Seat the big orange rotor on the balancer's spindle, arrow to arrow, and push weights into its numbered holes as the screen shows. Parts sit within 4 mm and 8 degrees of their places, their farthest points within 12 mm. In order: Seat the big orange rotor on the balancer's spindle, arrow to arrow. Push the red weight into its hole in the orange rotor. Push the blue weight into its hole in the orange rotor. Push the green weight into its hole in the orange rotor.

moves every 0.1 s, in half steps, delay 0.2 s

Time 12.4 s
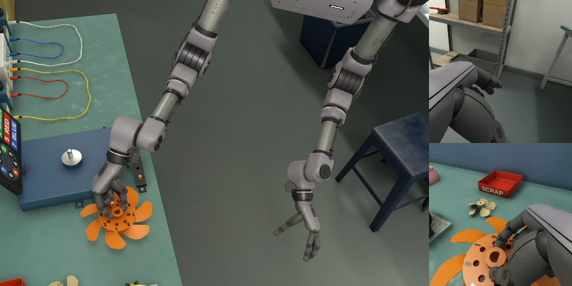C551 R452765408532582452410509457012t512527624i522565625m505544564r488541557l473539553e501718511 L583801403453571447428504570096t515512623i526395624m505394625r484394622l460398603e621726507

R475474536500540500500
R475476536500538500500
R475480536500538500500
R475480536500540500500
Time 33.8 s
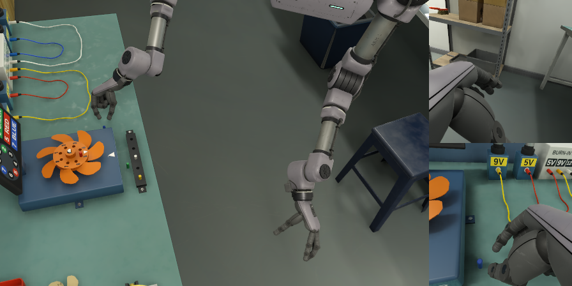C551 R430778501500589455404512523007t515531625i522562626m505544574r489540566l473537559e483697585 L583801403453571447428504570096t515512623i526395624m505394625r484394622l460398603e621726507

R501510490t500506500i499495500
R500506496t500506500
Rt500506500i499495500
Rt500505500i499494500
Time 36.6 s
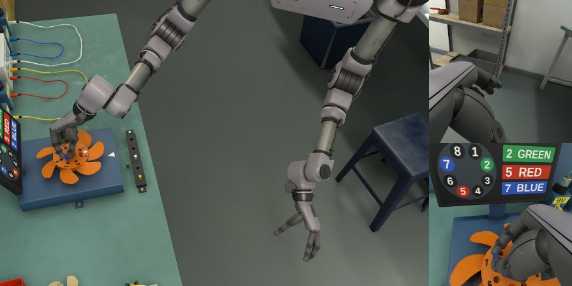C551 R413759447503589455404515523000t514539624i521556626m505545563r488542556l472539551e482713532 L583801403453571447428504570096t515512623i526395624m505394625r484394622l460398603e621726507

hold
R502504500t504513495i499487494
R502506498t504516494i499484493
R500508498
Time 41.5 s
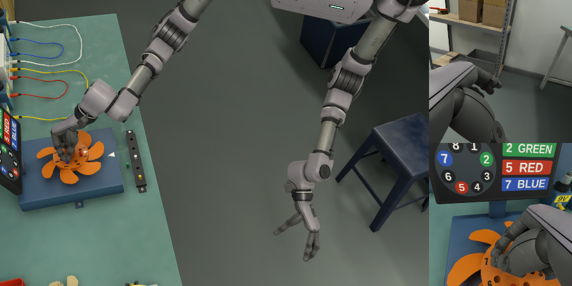C551 R412761447500589454403512523000t516543624i521553626m505544572r489540563l473537557e484714532 L583801402453571447428504570096t515512623i526395624m505394625r484394622l460398603e621726507

Rm500500497r500500497l500500498
Rm500500497l500500498
R505522506t500511496r500501498
R504514504t500505497i500493497m500500501r500500501l500501500
R502504502t499495499i500502499m500500505r500500505l500500504
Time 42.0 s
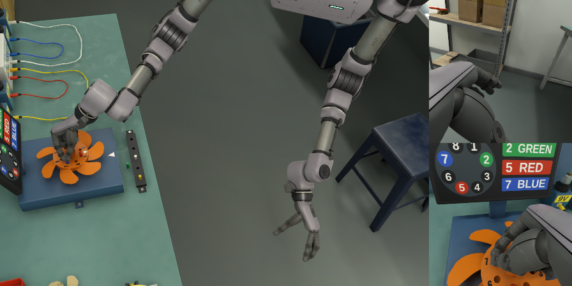C551 R412761447500588453403512523000t516544624i521553626m505544567r489540559l473537554e484714533 L583801402453571447428504570096t515512623i526395624m505394625r484394622l460398603e621726507

R500494500t499488500i501508500m500500507r500499506l500499505
R502484500t499487501i501509501m500500506r500500506l500500505
R514472503500506500500t499490501r500500503
R531470511500512500500t500496500i500503500
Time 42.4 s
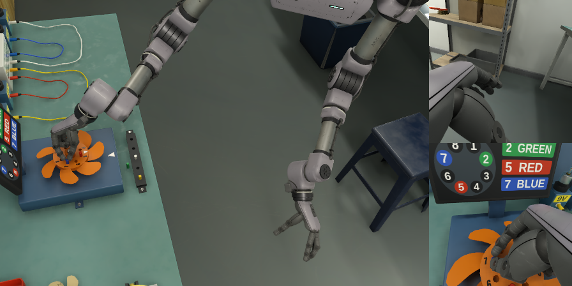C551 R413761448501589454404513523000t515537624i521557625m505544572r489540564l473537558e483714532 L583801403453571447428504570096t515512623i526395624m505394625r484394622l460398603e621726507

R555480519500522500500
R572492526502530500500t500501500
R578502527500538500500
R574510524500540500500
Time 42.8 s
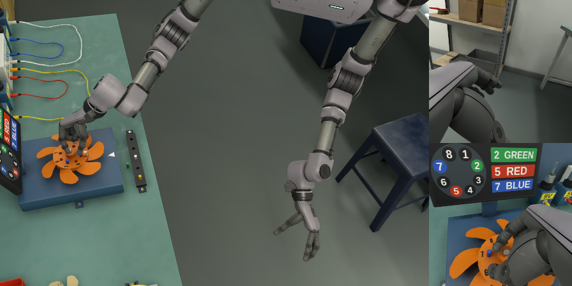C551 R420756450496589454407513534007t515530624i522562626m505544574r489540566l473538560e485715535 L583801403453571447428504570096t515512623i526395624m505394625r484394622l460398603e621726507

R568514522500538500500
R566516522500538500500
R566518522500538498500
R565518520500540498500
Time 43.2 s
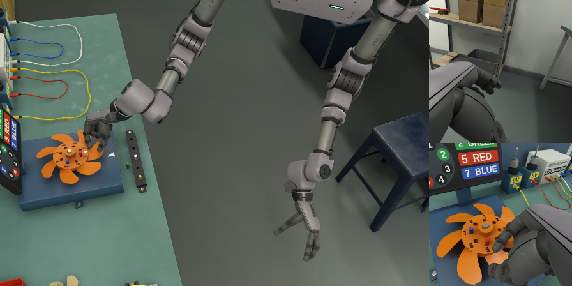C551 R434757455483589457419512557007t515531624i522562625m505544574r489540566l473538560e498721535 L583801403453571447428504570096t515512623i526395624m505394625r484394622l460398603e621726507

R563520517502538500500
R563522517502538500500
R565526520500538500500
R565530520500538500500
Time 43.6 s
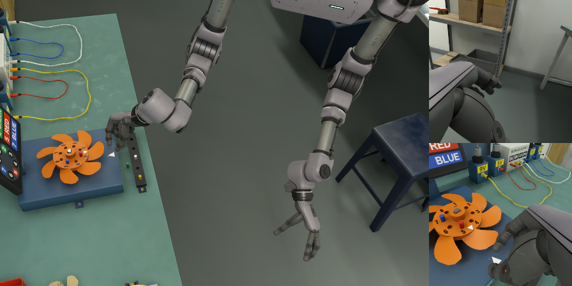C551 R447761460473589463438512577007t515531624i522562625m505544574r489540566l473538560e511725531 L583801403453571447428504570096t515512623i526395624m505394625r484394622l460398603e621726507

R561538517500536500500
R557542515500534498500
R541544510500528498500
R520538504500520500500
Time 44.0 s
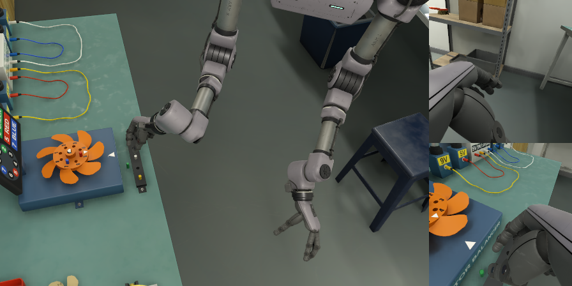C551 R460768464464589472460513591007t515531624i522562625m505544574r489540566l473538560e522727527 L583801403453571447428504570096t515512623i526395624m505394625r484394622l460398603e621726507

R504522500500510500500
hold
hold
R500500500
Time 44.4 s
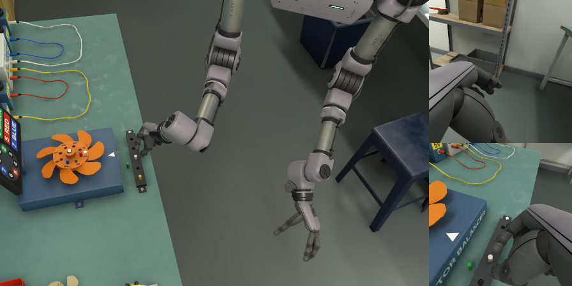C551 R464774465461589476472513595007t515531624i522562625m505544574r489540566l473538560e526727524 L583801403453571447428504570096t515512623i526395624m505394625r484394622l460398603e621726507

R498502498
R487514491
R473528484
R466534477
R466534477
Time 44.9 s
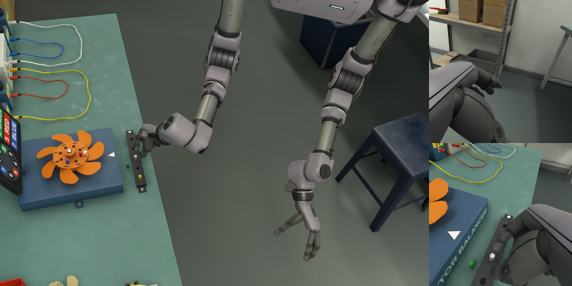C551 R462776464461589476472513595007t515531624i522562625m505544574r489540566l473538560e525726523 L583801403453571447428504570096t515512623i526395624m505394625r484394622l460398603e621726507

R473528482500502500500
R481520488t500502500i500499500
R491510493500500500500t500505500i500495500
Rt500505500
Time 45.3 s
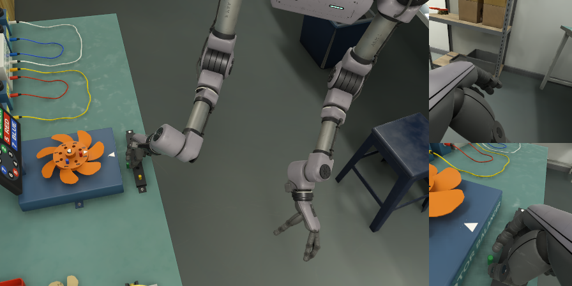C551 R456782460461589477472513595007t515531624i522562625m505544574r489540566l473538560e520725517 L583801403453571447428504570096t515512623i526395624m505394625r484394622l460398603e621726507

Rt500505500i499495500
R500500500t500505500i499495500
Rt500503500
Rt501504498i500496498m500500499l500500499
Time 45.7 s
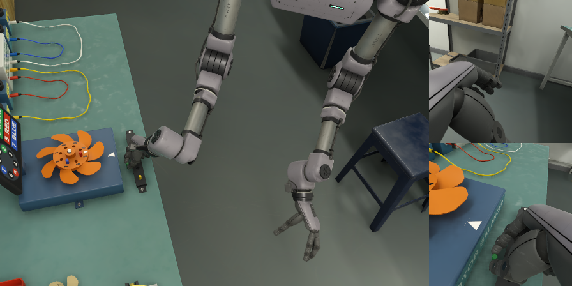C551 R455783459461589477472513595000t515536625i521557626m505544574r489540566l473538560e519724515 L583801403453571447428504570096t515512623i526395624m505394625r484394622l460398603e621726507

Rt501508497i499492496m500500497r500500498l500500498
Rt501512496i499489495r500500497l500500497
R500498500m500500497r500500497
R500484500t502511496m500500497r500500497l500500498
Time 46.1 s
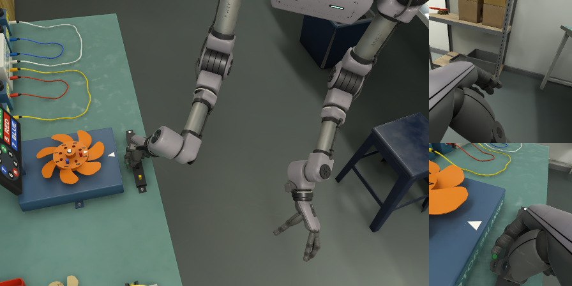C551 R455783459461589477472513595000t514537624i521556625m505544572r489540565l473538558e519724515 L583801403453571447428504570096t515512623i526395624m505394625r484394622l460398603e621726507

R498468500500496500500t503508497i499491497m500500497r500500497l500500498
R492452501500486500500t504505499i500494498m500500497r500500497l500500498
R486442503500476500500t504503499i500495498m500500497r500501497l500500498
R479438506500468500500t503504499l500501498
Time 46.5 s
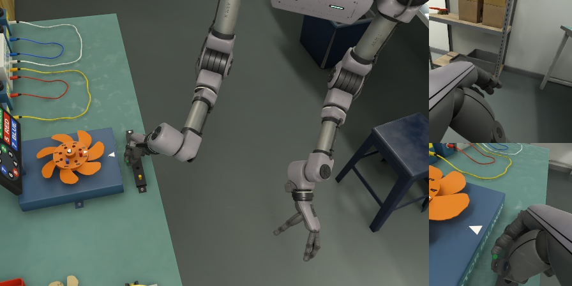C551 R455779459461589476470513595000t513538624i521556625m505544569r489540561l473538555e519724516 L583801403453571447428504570096t515512623i526395624m505394625r484394622l460398603e621726507

R472440504500464500500
R464446503500462500500t501505499i500496499r500501500l500501500
R457452504500462500500
R451460506500464500500
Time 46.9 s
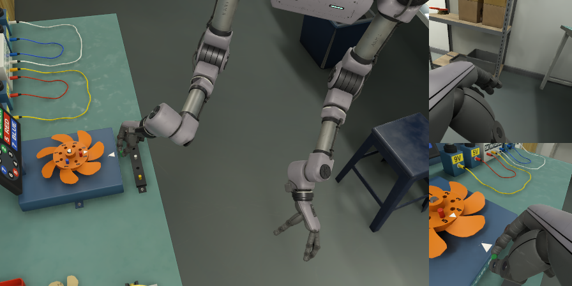C551 R450766460468589468449513585000t515537624i521556625m505544566r488541558l473539553e516726524 L583801403453571447428504570096t515512623i526395624m505394625r484394622l460398603e621726507

R448468503500464500500
R446474503498464500500
R444478503498462500500
R441482505500462500500
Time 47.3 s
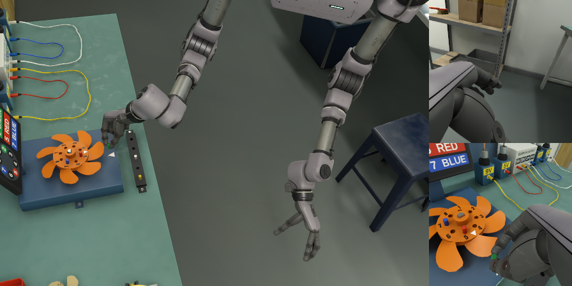C551 R441759460478589461429513569000t515537624i521557626m505544566r488542559l473539554e507724533 L583801403453571447428504570096t515512623i526395624m505394625r484394622l460398603e621726507

R442486503500462500500t501505498i500494498
R440492503500464500500t501506498i500493497
R436496502500464500500t501508498i499492497m500501499r500500499l500500499
R434500502500462500500t501509497i499491497m500501498r500501498l500501498
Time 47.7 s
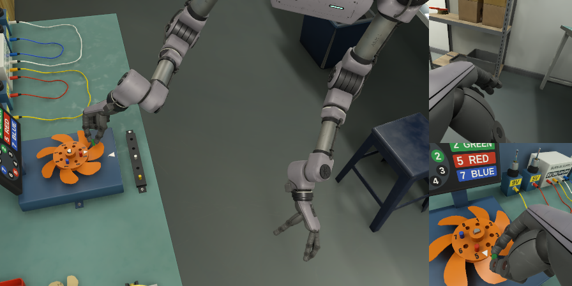C551 R429755460490589456413513547000t515537624i521556626m505544566r488542559l473539554e492719543 L583801403453571447428504570096t515512623i526395624m505394625r484394622l460398603e621726507

R432504502498462500500t502510497i499491497m500501498
R433512504498466500500t502511497i499489496m500500498l500501498
R440518503500472500500r500500499
R456524502500480500500m500500499
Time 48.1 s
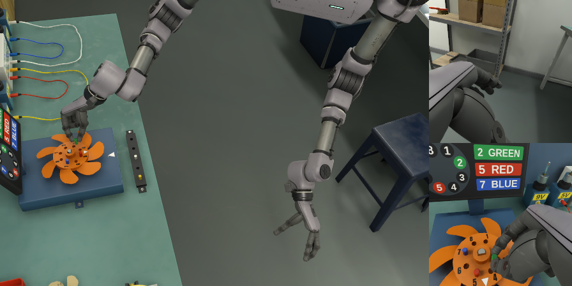C551 R416756461502589455404514523000t514538624i521556625m505545564r488543557l472540552e479710550 L583801403453571447428504570096t515512623i526395624m505394625r484394622l460398603e621726507

R474524500500490500500t503510496
R490518501500496500500
Rt503506498i499492497
Rt503503499i499495498m500500501r500500501l500500501
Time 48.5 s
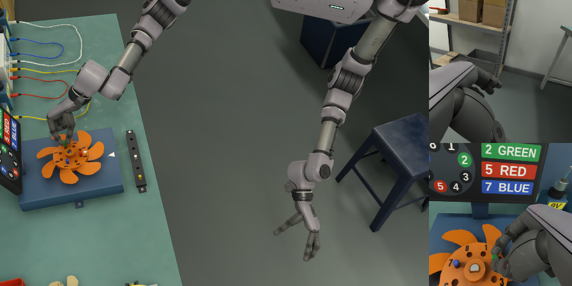C551 R408760461508589455402514511000t514539624i521556625m505545563r488543556l472540551e474706550 L583801403453571447428504570096t515512623i526395624m505394625r484394622l460398603e621726507

Rt503504499m500500502r500499502l500499502
Rt503506498i500494498m500499502
R500502498t502508498i499493498
R500504498
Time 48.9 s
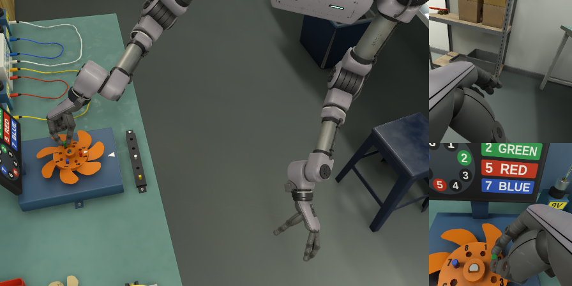C551 R408761461508589455402514511000t515537624i521556625m505545564r488542557l472540552e474706549 L583801403453571447428504570096t515512623i526395624m505394625r484394622l460398603e621726507

R500506498m500501499r500501499l500500499
R500508500i499492497
R500508500
R500506500
